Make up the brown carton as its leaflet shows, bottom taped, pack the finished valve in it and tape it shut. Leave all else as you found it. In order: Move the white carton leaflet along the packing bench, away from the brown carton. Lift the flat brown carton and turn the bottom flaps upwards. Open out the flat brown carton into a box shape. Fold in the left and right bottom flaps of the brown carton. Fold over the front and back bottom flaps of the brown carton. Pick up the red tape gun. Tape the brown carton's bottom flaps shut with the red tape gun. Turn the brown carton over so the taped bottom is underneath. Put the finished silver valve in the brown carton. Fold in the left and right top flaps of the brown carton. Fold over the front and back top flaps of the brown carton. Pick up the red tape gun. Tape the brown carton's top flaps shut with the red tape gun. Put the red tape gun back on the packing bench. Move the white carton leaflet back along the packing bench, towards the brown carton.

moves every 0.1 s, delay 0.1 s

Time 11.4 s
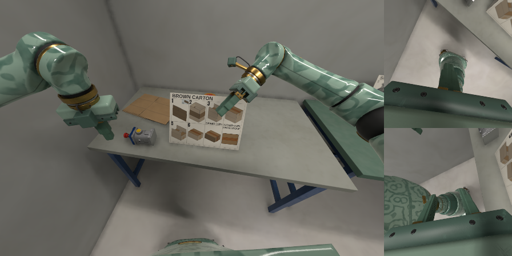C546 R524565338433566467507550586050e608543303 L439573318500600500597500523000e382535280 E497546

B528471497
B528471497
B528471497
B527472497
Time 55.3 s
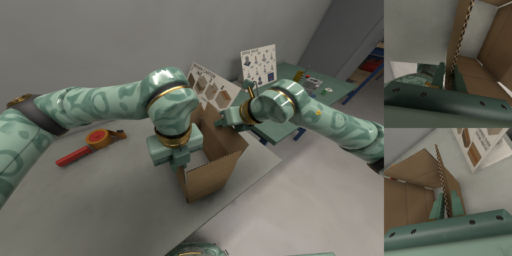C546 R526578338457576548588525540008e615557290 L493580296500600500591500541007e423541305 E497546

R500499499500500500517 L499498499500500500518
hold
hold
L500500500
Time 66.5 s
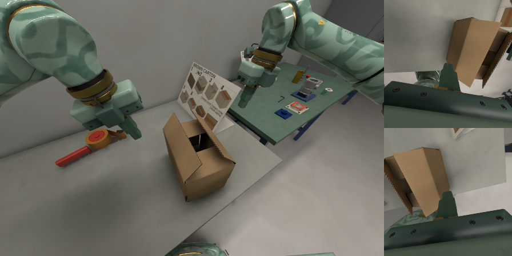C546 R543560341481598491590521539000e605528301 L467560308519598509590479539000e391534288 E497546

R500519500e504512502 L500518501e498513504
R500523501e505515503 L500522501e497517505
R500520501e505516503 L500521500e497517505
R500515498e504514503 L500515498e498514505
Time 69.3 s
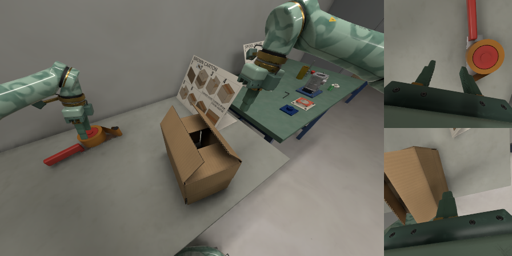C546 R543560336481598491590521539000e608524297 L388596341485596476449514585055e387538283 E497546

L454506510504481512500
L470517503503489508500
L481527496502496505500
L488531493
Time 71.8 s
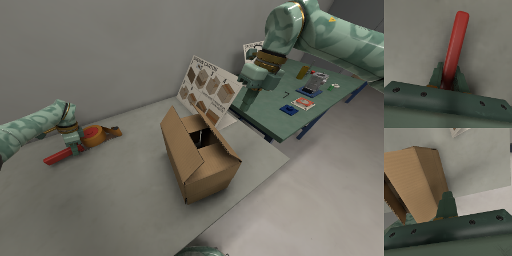C546 R543560336481598491590521539000e608524297 L363626338476594476430500571021e389554282 E497546

hold
hold
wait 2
L501476500
L501453499
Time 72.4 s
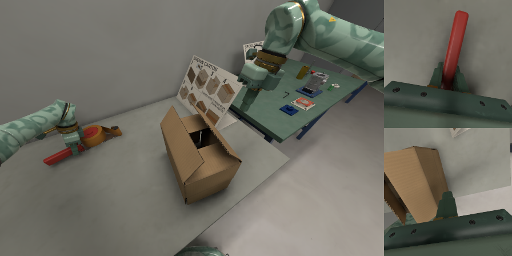C546 R543560336481598491590521539000e608524297 L363625337475594475430500571022e388552282 E497546

L503443499
L507445498
L516451497
L526457496
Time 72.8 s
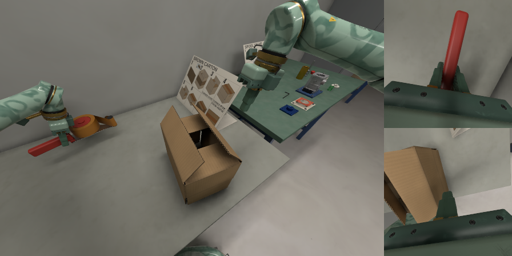C546 R543560336481598491590521539000e608524297 L365602337475594476430500571022e382540278 E497546

L535463493
L543466492e498478498
L546469491e501477501
L547469491500500499500e504476503
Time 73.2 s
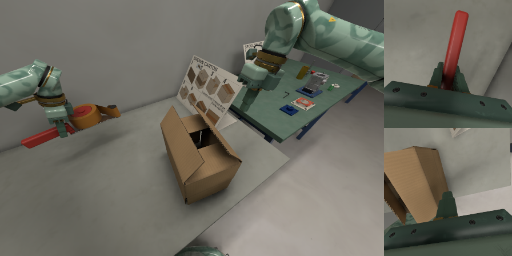C546 R543560336481598491590521539000e608524297 L381588334475594476430499571022e381531276 E497546

L547469491e506478504
L547469491e508478505
L547469491e511477507
L548469491e513478508
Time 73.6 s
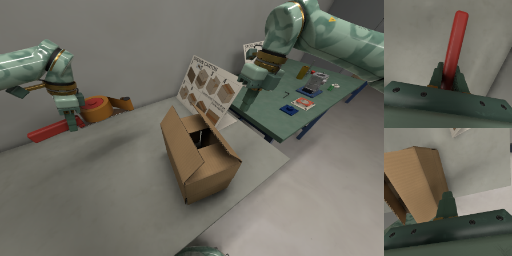C546 R543560336481598491590521539000e608524297 L401575331475594476430500571022e385521279 E497546

L548469491
L547469491
L547469491e521478511
L547469491e523478511
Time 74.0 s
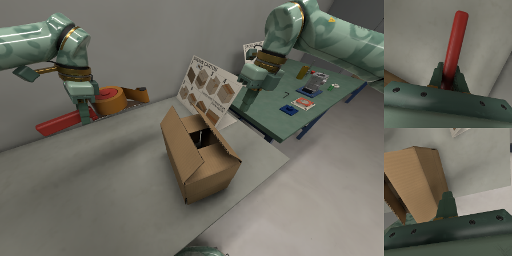C546 R543560336481598491590521539000e608524297 L422563327475594476430500571022e393512283 E497546

L547470491e525478510
L544472492e526479509
L527481495e516486504
Le505495501
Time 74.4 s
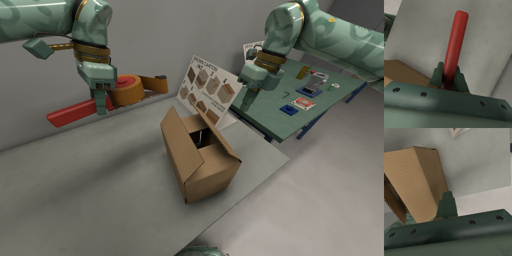C546 R543560336481598491590521539000e608524297 L440551324475594476430500571022e402503287 E497546

L500498499
hold
hold
R501495498e501495498 L502493499e501493498
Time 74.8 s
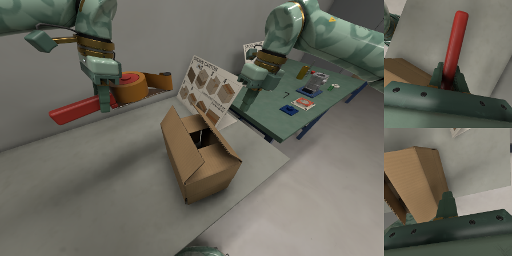C546 R543560336481598491590521539000e608524297 L441551324476594475429500571022e402504287 E497546

R500488498501500500500e500487496 L501486498e503485496
R500480498e499480495 L500479498502500499500e503479494
R500476498e497476495 L500475498e504476493
R500476498e497476495 L500475499e505476494
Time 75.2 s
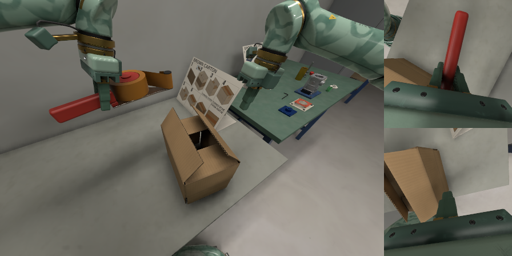C546 R543558338481598492590521539000e607521298 L441549326476594476430500571022e404500287 E497546

R500479499e497479495 L501478500e505479495
R500484499e498483496 L501482500502500500500e504482497
R500483500e498482496 L500482500e503482497
R500480499e498479496 L500480500e503480496
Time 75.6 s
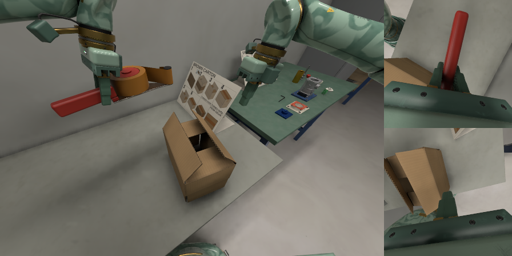C546 R543558341481598492590521539000e606520299 L441548329476594476430500571022e406499288 E497546

R500480499e498479496 L500479499e504479496
R500482499e498480496 L500481499e504481497
R500485499e498482497 L500483500e504483498
R500486500e498484497 L500484500e503484498
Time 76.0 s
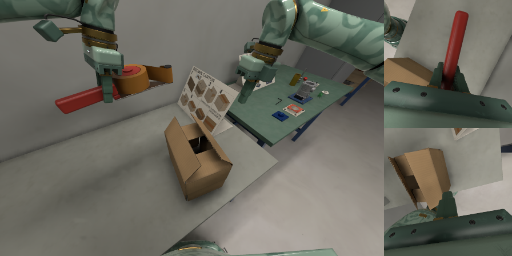C546 R543557344481598492590521539000e605519300 L441548332476594477430499571022e407498289 E497546

R500484500e498483497 L501482500501500499500e504483498
R500484499e498483497 L501483500e504483498
R500485499e498484497 L500485500e503484498
R500487500e498484498 L500486500e503485499
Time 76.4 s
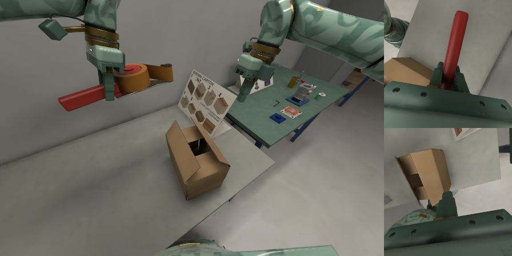C546 R542558347481598492590520539000e603518302 L441548334476594476430500571022e409498290 E497546

R500491500e499486498 L500490500e501487500
R500497500e500493499 Le500494501
hold
L500499500
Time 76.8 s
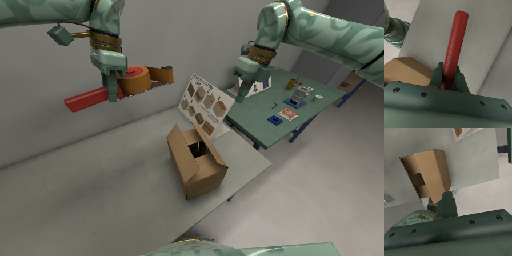C546 R542561349481598492590520539000e603521303 L441551336476594476430500571022e409500292 E497546

hold
hold
L500504512506511498500
L499512526512522497500
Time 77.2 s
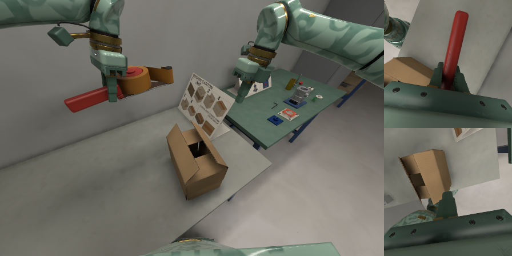C546 R542560349481598492590520539000e603520303 L440551337476594478431499573022e409501292 E497546

L501514531514526497500
R500499499 L504513531514527497500
L508511530514527496500
L512509529515526495500
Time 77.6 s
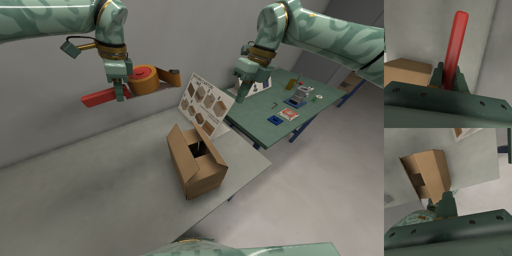C546 R542560348481598492590520539000e603520302 L441558350476597505464486592022e406506293 E497546

L516507527515526495500
L520505525515527495500
L524503522514527495500
L527501518514526494500
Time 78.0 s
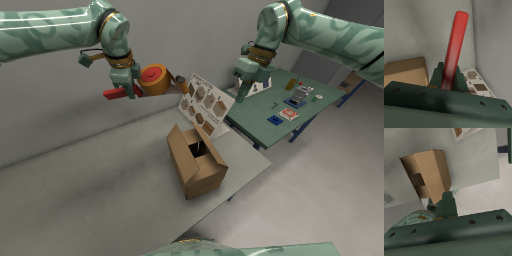C546 R542560348481598492590520539000e603520302 L449562362490594532501467595022e402513294 E497546

L530500515515526494500
L532499512515526494500
L534497509514526493500
L536496505514526493500
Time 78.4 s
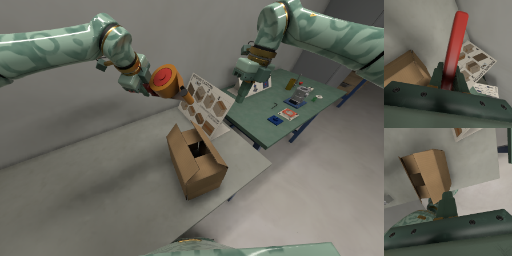C546 R542560348481598492590520539000e603520302 L462563369513585551533448579022e399521294 E497546

L538494500515526492500
L539492495515525491500
L540491490515524491500
L540490486515524491500
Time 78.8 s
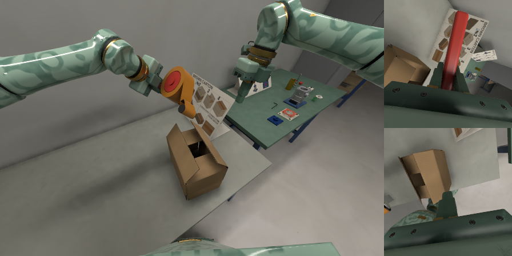C546 R542560348481598492590520539000e603520302 L479561369542570558552429548022e397530294 E497546

L540489482515524490500
L539488478516524489500e497519498
L538487473516523488500e498519498
L536486467516522487500
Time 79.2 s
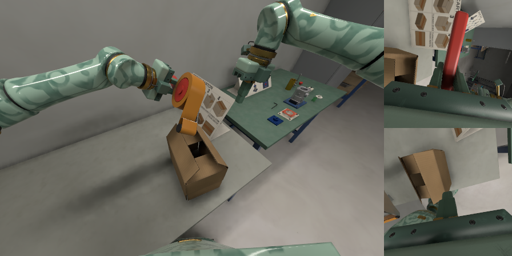C546 R542560348481598492590520539000e603520302 L496557361570549552552415509022e396538294 E497546

L534488462516521486500
L531492456516521484500
L522499449513520483500
R499500499500500500514 L511505445511519483500
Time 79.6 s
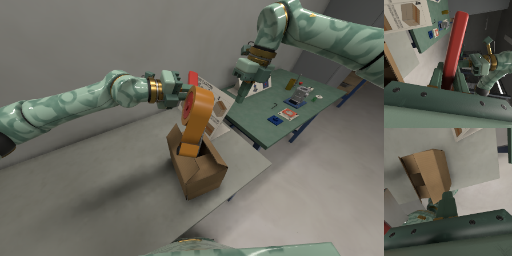C546 R542560348481598492590521539000e603520302 L510553344592521534531408474022e395551291 E497546

R493503499500500499509 L500508443512517483500
R485507500501500498524 L490506445514514482500
R473513501501500497500 L488499453518509481500
R460520502502500496537 L492491462521502481500
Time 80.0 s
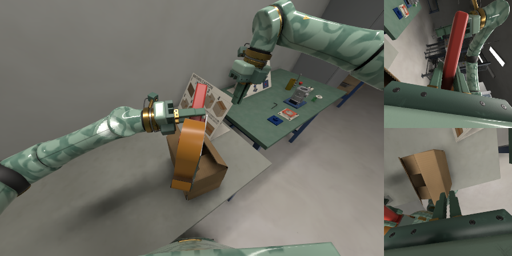C546 R538563349483598493590519539025e598521306 L509556320599493514500413451022e395581274 E497546

R453525503503500495500 L498487473521494483500
R452526503503499494519 L504485482521488485500
R452525502503500494500 L510487488520483489500
R451525502503500495518 L514490491517479494500
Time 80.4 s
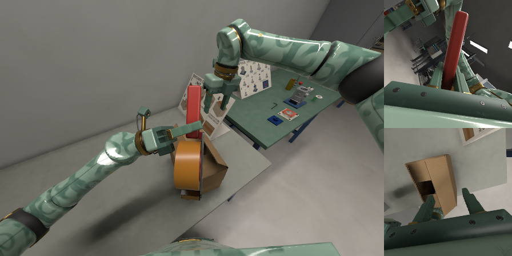C546 R517574350492600495591510541066e579525313 L509551310592465518491436423022e406598260 E497546

R458523502503500496500 L515493492514480499500
R466521502503500496500 L513497493510483502500e474456545
R472519502502500496500 L510503495508485505500e480455545
R480523502 L510511496508484510500e496472531
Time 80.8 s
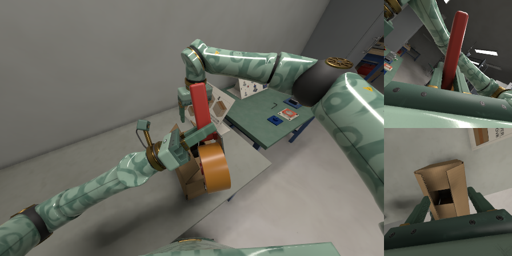C546 R500584351499600498591502541084e561529315 L515549307583458536515454412022e401587272 E497546

R489528500501500500496 L513517493508484513500
R497532499 L513526494507489511500
R500532500501500500485 L510532496505496506500
R500528500 L507535497504499503500
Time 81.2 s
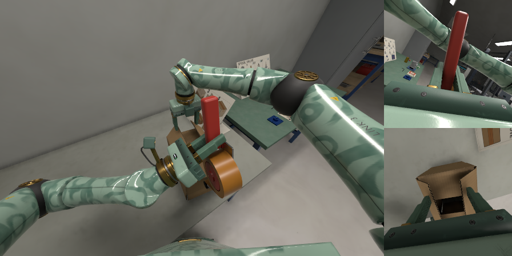C546 R496597351500600499591500541067e558537316 L520559305581466548539470413022e404588275 E497546

R500524499500500500481 L506536497504500502500e503513487
R501521499 L504526498503501502500e502507493
R501519500500500500488 L502510499e500503497
R500518500 L500501500
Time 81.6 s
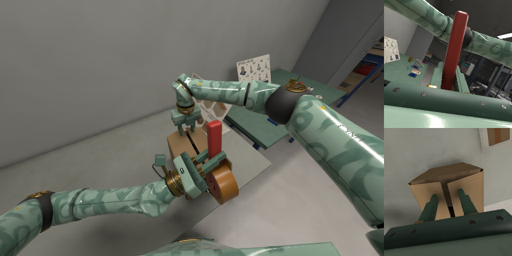C546 R496606351500600500591500541035e557542315 L522572304582466546540476411022e405592271 E497546

R500515499
R501511499
hold
hold
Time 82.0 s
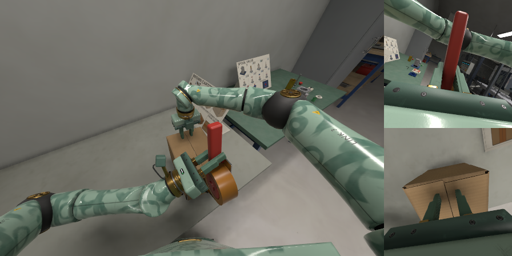C546 R495610352500600500591500541033e557544315 L522571304582467546539476411022e405592271 E497546

R501505500
hold
hold
L500499501
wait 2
L499499504
L497499508
L496500509
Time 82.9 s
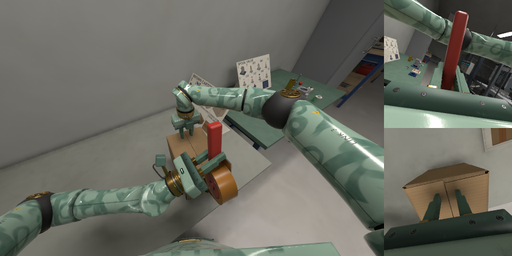C546 R495610352500600500591500541033e557544315 L522571305582466546539476411022e405591272 E497546

L496500509499499500500
L496499509
L496499509
L497499508
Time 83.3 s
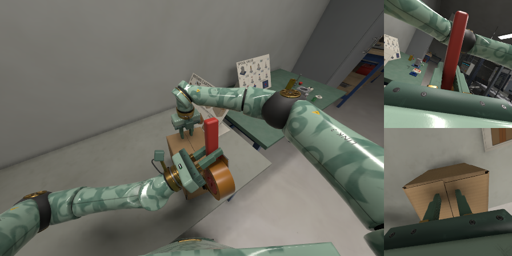C546 R495610352500600500591500541033e557544315 L521571309582467546539472412022e404590272 E497546

hold
hold
hold
L498495502
R502505499499500500500 L499491501
